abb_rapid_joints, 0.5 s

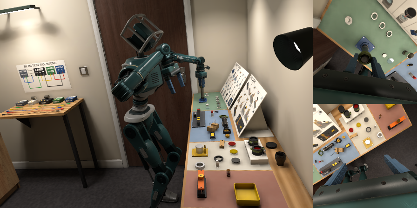R joints 102 73 -64 127 -79 110 -118, 355 -308 362, 28 -4 -96, -14 -99 0, 110. L joints 86 97 -94 116 -94 82 -119, 319 459 139, -1 1 -100, 65 -76 -1, 38. Torso joints 435. Base. Camera 726 -1465 723, -38 86 -34, 93 35 -14
T_ROB_R: MoveAbsJ [101.5,73.5,-64.0,126.8,-79.3,109.8,-117.9], vmax, fine, tool0;
T_ROB_R: g_MoveTo 110.0;
T_ROB_L: MoveAbsJ [85.7,96.5,-94.4,116.2,-93.7,82.4,-119.4], vmax, fine, tool0;
T_ROB_L: g_MoveTo 38.4;
Set_torso [435.1];
Set_base [0.0,0.0,0.0];

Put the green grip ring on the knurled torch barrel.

T_ROB_L: MoveAbsJ [85.0,96.3,-95.1,116.0,-94.2,81.2,-119.3], vmax, fine, tool0;
T_ROB_L: g_MoveTo 33.0;
Set_base [-0.1,-0.1,0.0];
